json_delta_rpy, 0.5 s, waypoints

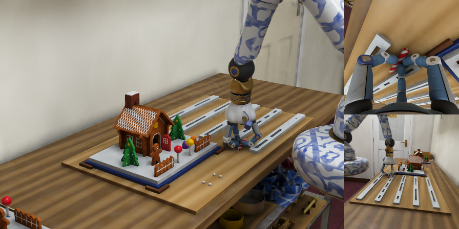R 379 -122 797, -2 -12 -99, 98 -19 0, 10, tips 0 -17 133, 8 6 133, -11 6 133. Camera 314 1274 1397, 18 -92 -34, -98 -20 1

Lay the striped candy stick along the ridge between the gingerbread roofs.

{"arm": {"position": {"x": 0.1, "y": 0.1, "z": 11.6}, "grip": 0.00, "thumb": {"thumb_x": 0.0, "thumb_y": 5.7, "thumb_z": -3.1}, "index": {"index_x": -2.6, "index_y": -5.0, "index_z": -3.0}, "middle": {"middle_x": 4.4, "middle_y": -3.6, "middle_z": -2.6}}}
